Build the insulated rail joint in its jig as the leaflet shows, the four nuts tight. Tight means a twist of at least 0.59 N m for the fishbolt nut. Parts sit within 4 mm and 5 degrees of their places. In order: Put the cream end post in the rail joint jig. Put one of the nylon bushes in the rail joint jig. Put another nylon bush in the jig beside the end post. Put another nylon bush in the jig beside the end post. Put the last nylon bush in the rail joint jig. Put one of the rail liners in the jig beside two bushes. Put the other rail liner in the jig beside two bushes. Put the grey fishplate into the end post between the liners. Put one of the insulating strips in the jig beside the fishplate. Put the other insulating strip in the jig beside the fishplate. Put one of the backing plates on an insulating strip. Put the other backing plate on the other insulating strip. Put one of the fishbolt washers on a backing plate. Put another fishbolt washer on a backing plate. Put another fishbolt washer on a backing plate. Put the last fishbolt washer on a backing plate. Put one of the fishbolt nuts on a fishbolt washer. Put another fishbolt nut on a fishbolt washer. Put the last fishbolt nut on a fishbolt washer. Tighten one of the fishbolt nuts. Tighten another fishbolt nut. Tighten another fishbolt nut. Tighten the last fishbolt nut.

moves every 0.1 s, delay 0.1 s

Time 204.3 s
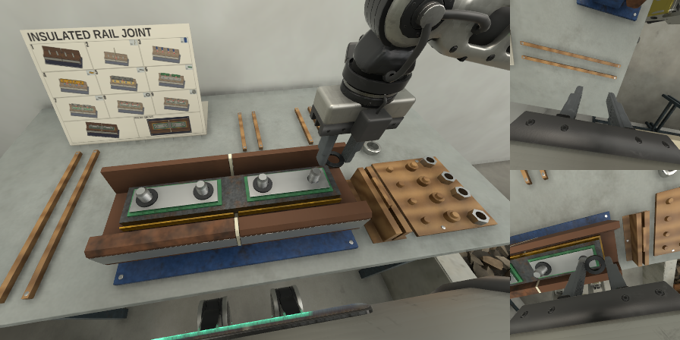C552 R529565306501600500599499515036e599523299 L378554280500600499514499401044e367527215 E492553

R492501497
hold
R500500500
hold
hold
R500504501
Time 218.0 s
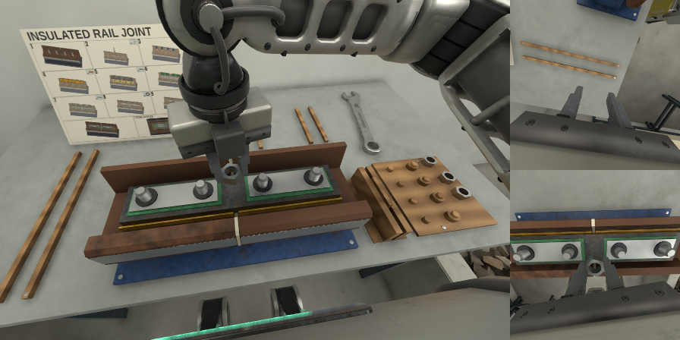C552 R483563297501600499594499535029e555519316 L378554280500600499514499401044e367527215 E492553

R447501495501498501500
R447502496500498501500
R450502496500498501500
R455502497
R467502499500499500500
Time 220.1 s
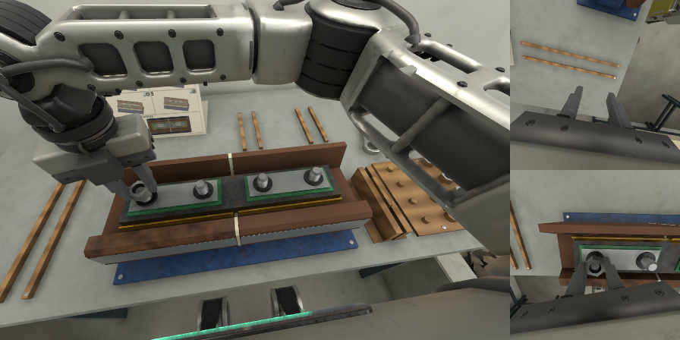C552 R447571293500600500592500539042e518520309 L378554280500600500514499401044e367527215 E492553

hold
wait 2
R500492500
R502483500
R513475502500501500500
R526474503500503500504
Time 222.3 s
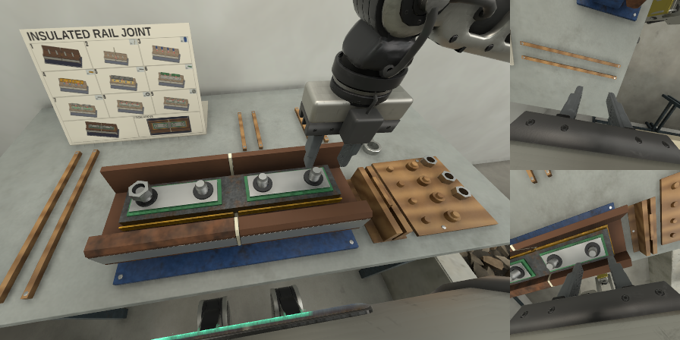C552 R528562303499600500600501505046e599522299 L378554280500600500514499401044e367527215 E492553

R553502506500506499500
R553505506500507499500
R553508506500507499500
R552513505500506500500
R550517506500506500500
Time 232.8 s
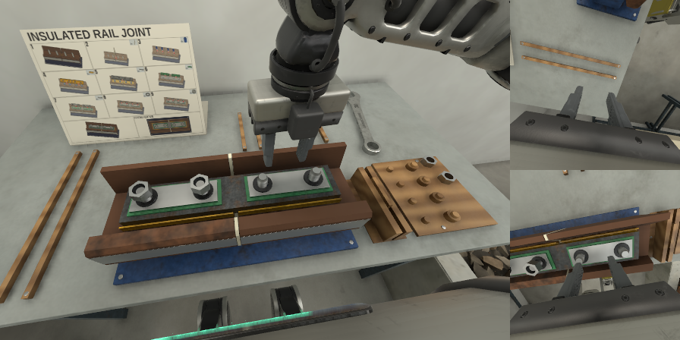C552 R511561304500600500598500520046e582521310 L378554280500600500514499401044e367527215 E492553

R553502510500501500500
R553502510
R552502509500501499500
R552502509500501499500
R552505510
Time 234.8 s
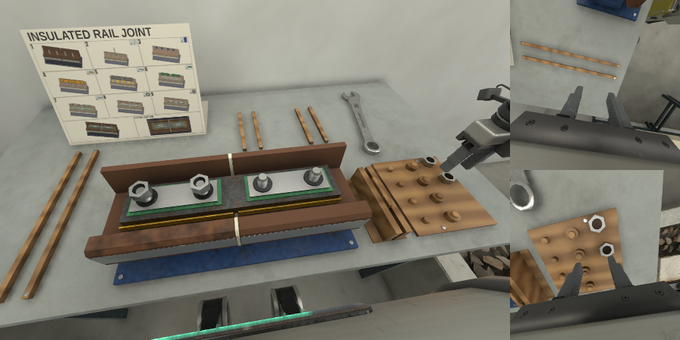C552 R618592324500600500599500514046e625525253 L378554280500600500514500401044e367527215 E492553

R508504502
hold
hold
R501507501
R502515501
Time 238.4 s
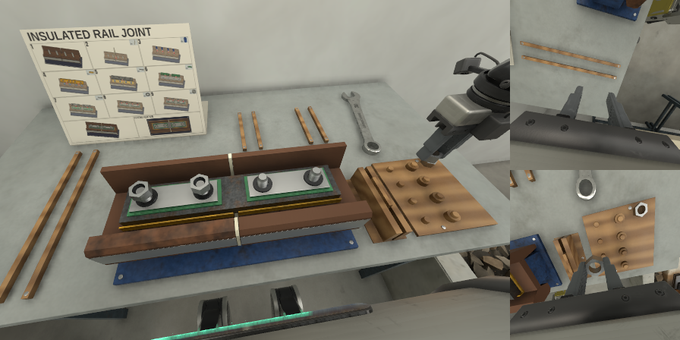C552 R584574318500600501599499514029e624525257 L378554280500600499514499401044e367527215 E492553

R451480491
R451482490e488503536
R450484490e484500540
R449487490
R449491490
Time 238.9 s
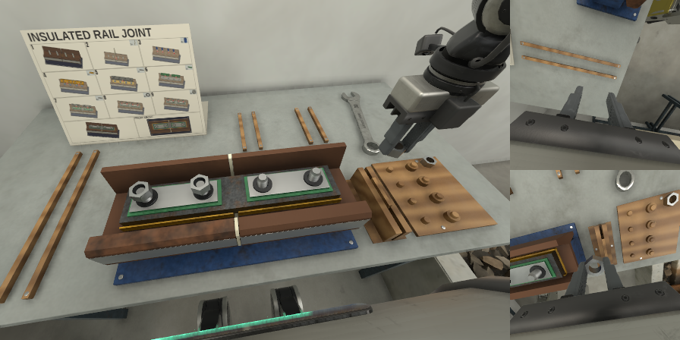C552 R557564312500600501599499514029e618527274 L378554280500600499514499401044e367526215 E492553

R448496490
R448499490e465495543
R448500490e462489539 Le499500500
R448500490e458486536
R448502490e455484532
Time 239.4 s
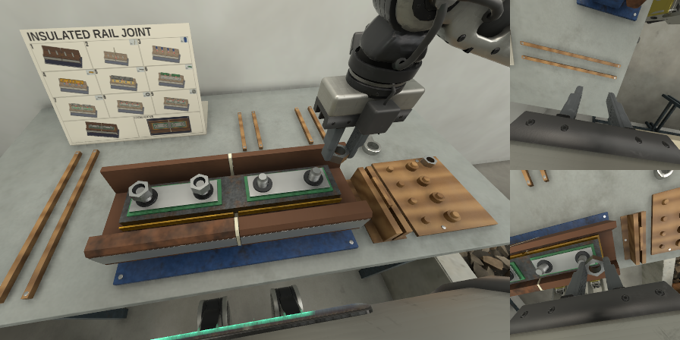C552 R529562307501600500599499514029e600526298 L378554280500600500514499401044e367527215 E492553

R448504490e454487528
R451505491e451496524
R457505492e456498518
R468505494e467499511
R480503496e479500506
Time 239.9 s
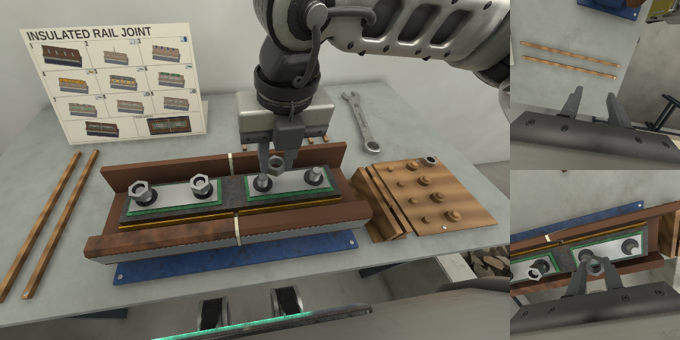C552 R503564301501600500599499514029e575520313 L378553280500600499514499401044e367526215 E492553

R491501498e491502503
Re499502501
hold
hold
R500503501
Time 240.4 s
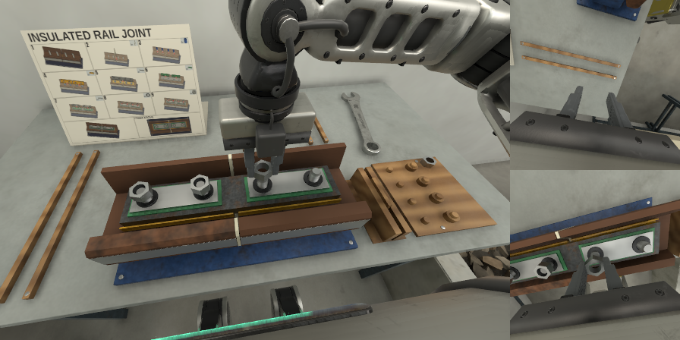C552 R499565301500600500599500514029e569521314 L378554280500600500514500401044e367527215 E492553

R501507501
R501509500
R501510500
R500509500
R500508500
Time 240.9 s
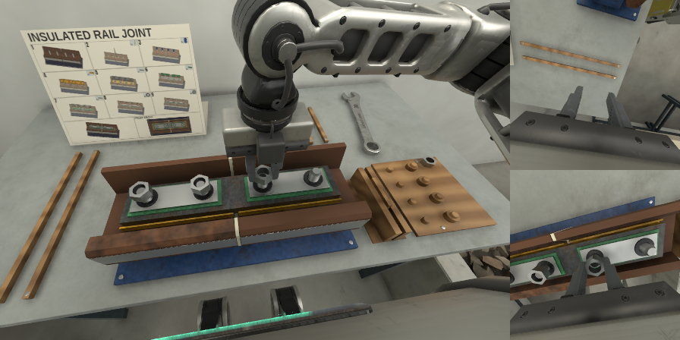C552 R499570301500600500599500514029e570523314 L378554280500600500514499401044e367527215 E492553

R500505500
R500502500500501500513
hold
hold
hold
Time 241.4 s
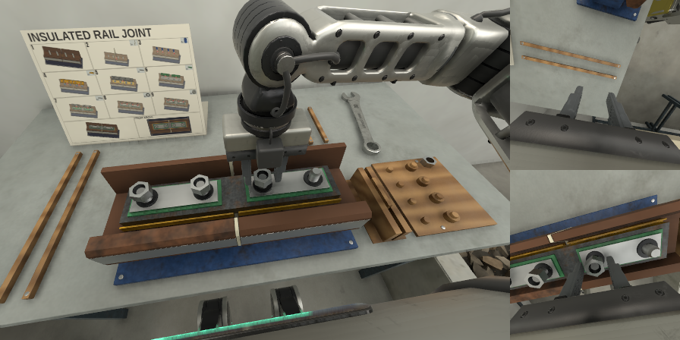C552 R499571301500600500599500513042e570525314 L378554280500600500514499401044e367527215 E492553

R500500500
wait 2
R500492500
R502484501
R510476503
R521473507500499500504
R534482511
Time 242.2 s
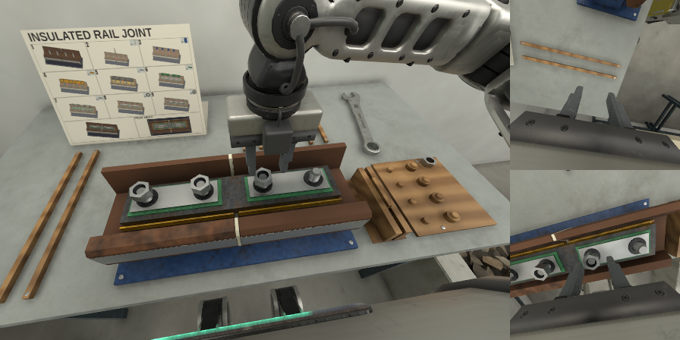C552 R502564302500600500599500514043e572522314 L378554280500600500514499401044e367527215 E492553

R545495514
R549502516
R549503516
R549503516
R550502516500499499500
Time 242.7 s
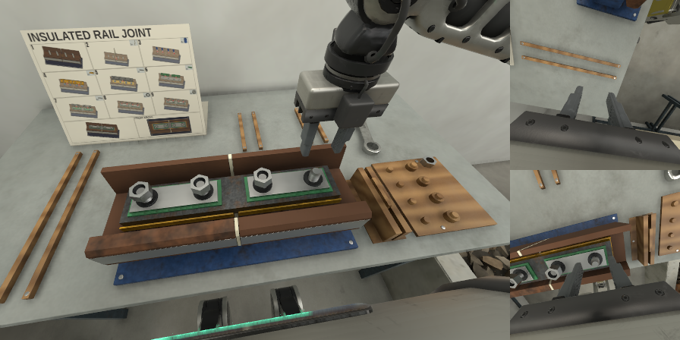C552 R527561310499600500599501514046e595523303 L378554280500600500514499401044e367527215 E492553

R550503516
R549504516
R548506516
R548509516
R547514515
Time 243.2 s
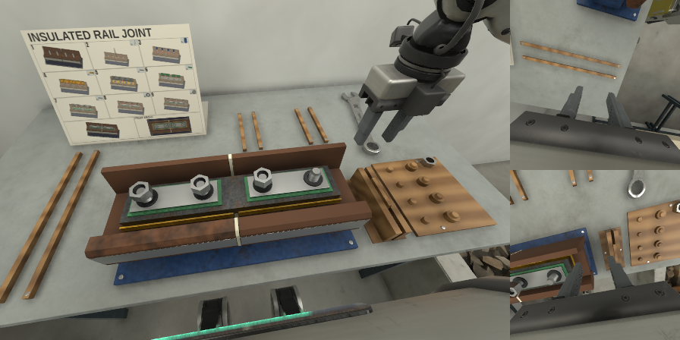C552 R554564319500600500599500515046e613526284 L378554280500600500514500401044e367527215 E492553

R546517515500499500500
R545520515
R545522514
R544523514
R544523514500499499500
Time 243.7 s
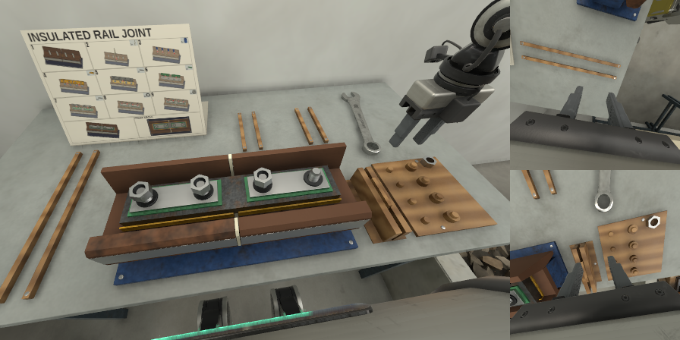C552 R579574327499600500599501516046e620527270 L378554280500600500514500401044e367527215 E492553

R544523514
R544523514
R544523514
R543523514
R540521514
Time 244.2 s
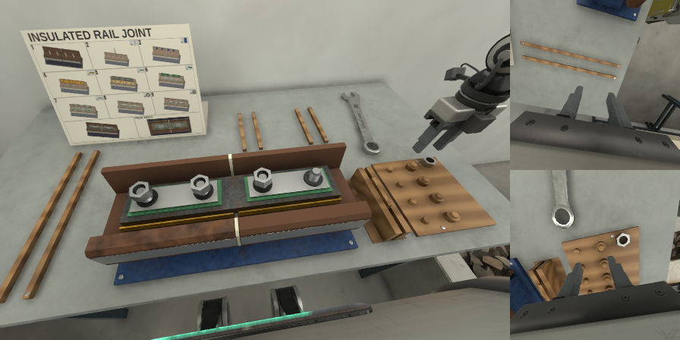C552 R604587335500600499599500517046e622528266 L378554280500600500514500401044e367527215 E492553

R536519512
R526514509
R516509506
R507504503
R502501501500499500500
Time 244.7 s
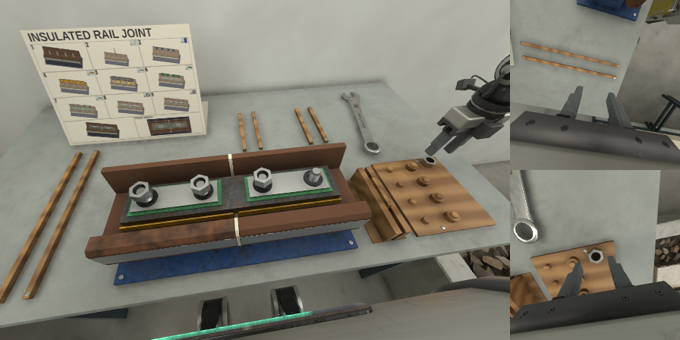C552 R619595340500600499599500517046e620531269 L378554280500600500514500401044e367527215 E492553

hold
hold
R499507500
R499515499501499500500
R500518499501498500500
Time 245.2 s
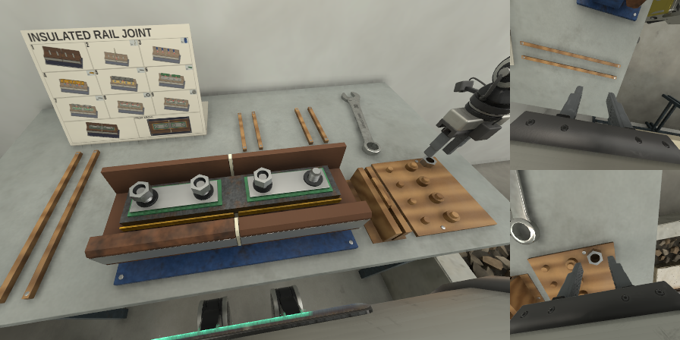C552 R619597340500600500598500518046e620531269 L378554280500600500514499401044e367527215 E492553

R500517499
R500515500
R500513500e500498503
R500508500e499498502
hold
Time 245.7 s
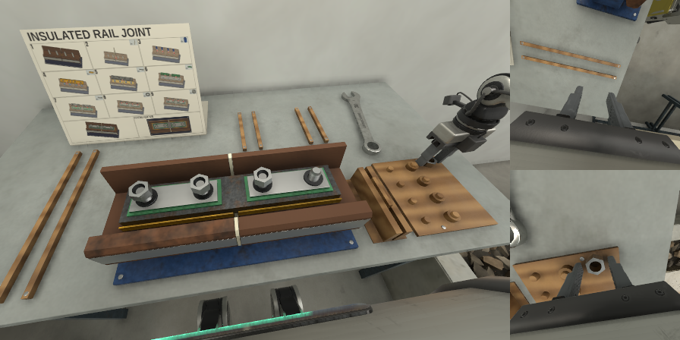C552 R618605340500600500598500519046e620531270 L378554280500600499514499401044e367526215 E492553

hold
hold
R500500501500500500460
R500500500500500500460
R500500500500500500462
hold
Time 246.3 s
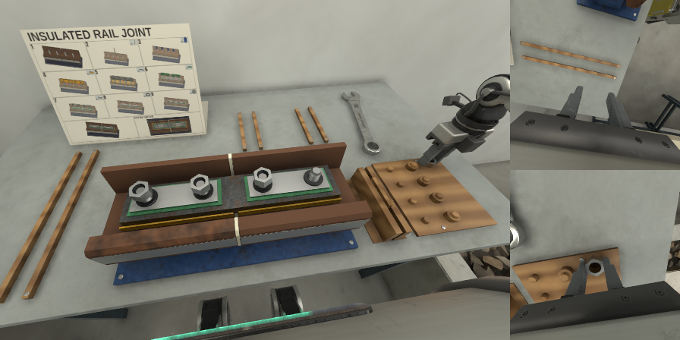C552 R619606340500600500598500519029e620532270 L378554280500600500514499401044e367527215 E492553

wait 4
R500492500 L508501501
R499483500500498500500 L517502503500499500500
R495472498500492500500 L529503505500493500500
R490465496500485500500 L540504507500485500500
R480466492500476500500 L547504508500476500500
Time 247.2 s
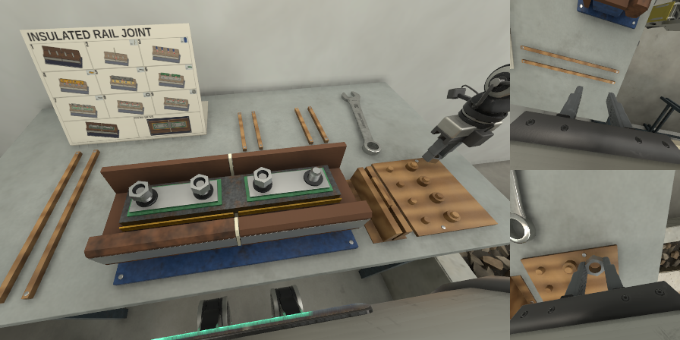C552 R618599340500600501597500524029e621530268 L385555282500600500519500402044e367525217 E492553

R470471488499468500500 L549504508500469500500
R465476487499461500500 L549505508500462500500
R463479487500456500500 L548505508500456500500
R462482487500453500500 L547505508500454499500e505483534
R463483486499453500500 L547505508501453499500
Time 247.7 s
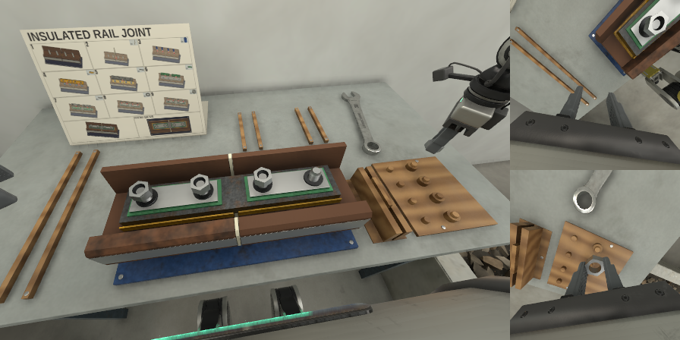C552 R602583334501600501563499578029e622527264 L411557286499600499572500431044e367519233 E492553

R462482486499452500500 L547504509501452500500
R461482486499451500500 L548504509500452500500
R461482485499451500500 L549505508500451499500
R461482485499451501500 L549505508500451499500e526478543
R460482486499451501500 L549505509500451500500
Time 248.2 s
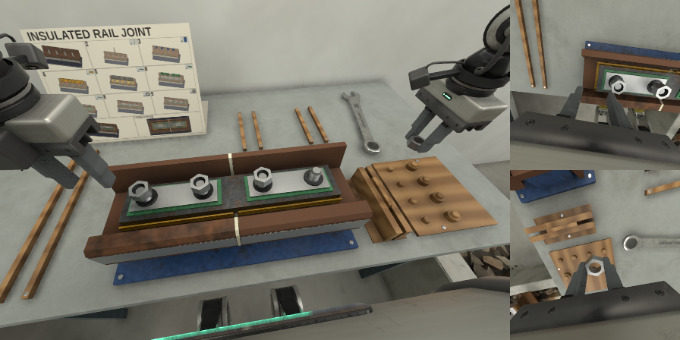C552 R581573326501600501476500597029e621527266 L438560291500600500599500513044e375509256 E492553

R459482486500450500500e493496520 L550504509501450500500
R458483485500448500500e491495523 L549505509501452500500
R458485484499448500500e487496525 L545504508501458499500
R457489484499448500500e485498527 L537504507500466499500
R456493484499449500500e481498531 L526502505500475499500
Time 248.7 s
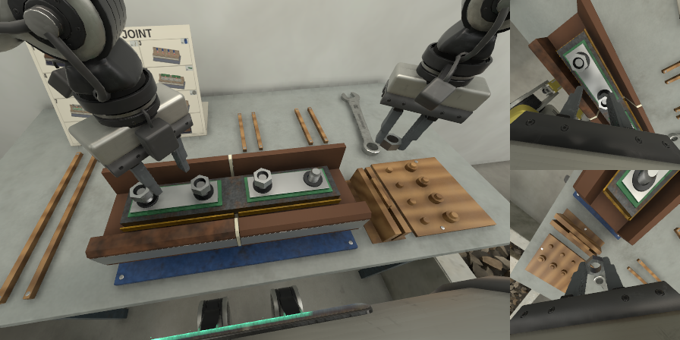C552 R558565317501600501407500535029e616526278 L464563295499600500553500584044e395498278 E492553

R456497484499449500500e478498532 L516501503500484500500
R456500484500448501500
R458504484500451501500
R461506485500459500500
R468505488500468500500 L500500500
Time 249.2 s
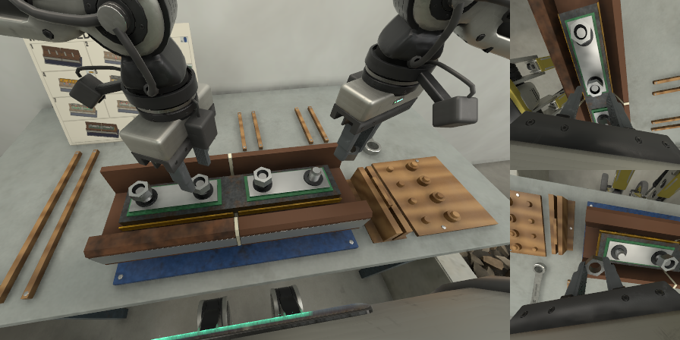C552 R535563308500600500418500443029e603525295 L472563297499600500530500595044e403496283 E492553

R478504492499476500500
R488503496499484501500
R495501498500493501500
hold
hold
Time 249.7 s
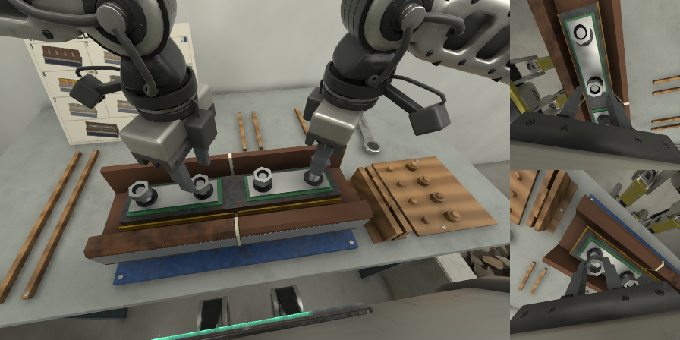C552 R524565304500600500447500415029e594526303 L472563297500600500530500595044e403496282 E492553

hold
R501504501 L500505500500499499500
R501507502500501499500 L500510500
R500509501 L499512500
R500510501 L499512500
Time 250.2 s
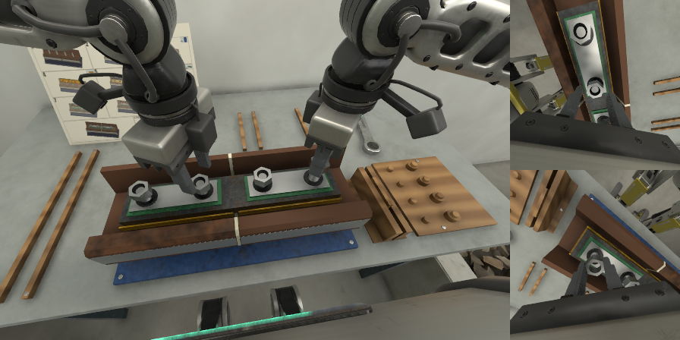C552 R524566304500600500446500416029e594527303 L472565297500600500529500596044e402497283 E492553

R500510500 L500511500
R500508500 L501509500
R500505500 L500506500
hold
hold
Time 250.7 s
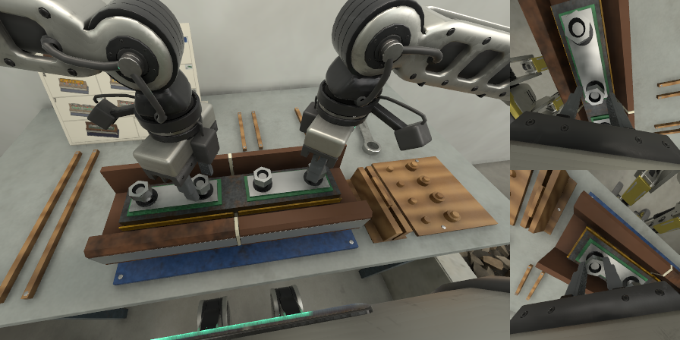C552 R524570305501600500446500416029e595529303 L472570297500600500530500596044e403499284 E492553

L500500500500500500460
L500500500501500500460
L500500500501499500460
L500500500500500500490
L500500500500500500490
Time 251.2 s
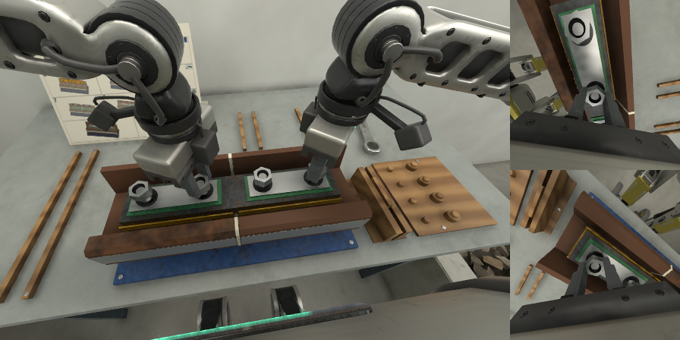C552 R524570305501600500446500416029e595529303 L472571297501600500529500596029e403499284 E492553

L500500500500500500490
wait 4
R500502501501522500500e500497500 L500500500500522500500
R500502501501545500500 L500500500500545500500e499506502
R500502501501553500500 L500500500500553500500
R500502501501554500500 L500500500501553500500
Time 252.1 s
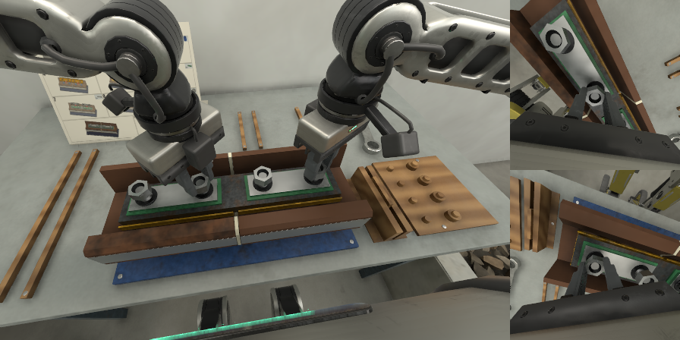C552 R524571304500600500416500445029e595528302 L472571297501600500566500575029e402501284 E492553

R500502501501554500500 L500500500500553500500
R501502501501554500500 L500500500501553500500
R501502501501554500500 L500500500501553500500e499506501
R501502501501555500500 L500500500501554500500
R501502501501555499500 L500500500501554500500
